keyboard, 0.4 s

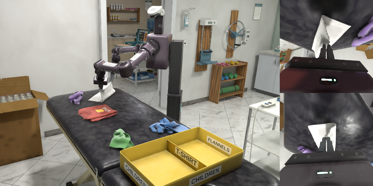R -256 618 2274, -19 94 -30, 95 9 -31, 4. L -317 620 2033, -8 81 58, -100 -8 -2, 4. Base. Camera 1576, 0 31 95, 100 -2 0

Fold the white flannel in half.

R> a43 f27 w11 k1 l2 z2 L> a44 f27 w11 k1 l2 x4
